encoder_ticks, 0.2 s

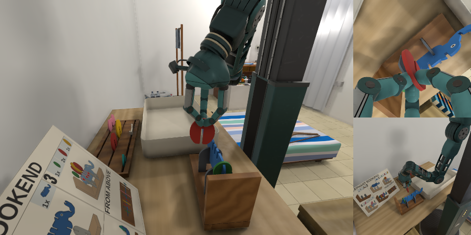R joints -81 9 124 -34 -106 -145, 194 322 228, 2 -4 -100, -89 -46 0, 1, tips 0 -6 151, 11 7 152, -6 3 150. Torso joints 783. Base. Camera 230 681 404, 8 -90 -42, -100 -7 -2
1124,2148,3462,1660,848,403,1,0,-6,151,11,7,152,-6,3,150,783,0,0,2048

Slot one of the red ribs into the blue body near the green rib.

1070,2163,3457,1689,854,378,19,0,12,139,-17,-10,131,18,-10,131,783,0,0,2048
